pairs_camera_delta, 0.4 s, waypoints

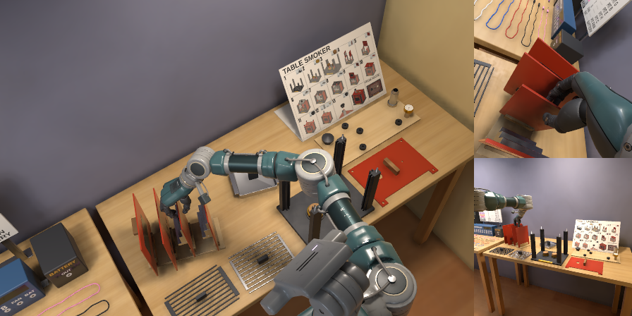R -176 164 1475, 9 58 81, -97 25 -8, 17, tips 15 31 125, 24 62 126, 6 65 126, -10 41 65, -21 39 59. Base. Camera 1477, -9 -58 -81

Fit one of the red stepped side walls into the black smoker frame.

position x=+0 y=+0 z=+0 grip=-17 thumb thumb_x=-1 thumb_y=+8 thumb_z=+0 index index_x=+0 index_y=-11 index_z=+0 middle middle_x=+0 middle_y=-10 middle_z=+0 ring ring_x=+0 ring_y=+0 ring_z=+0 little little_x=+0 little_y=+0 little_z=-1 | base forward=+0 left=+0 turn_left=+0.0
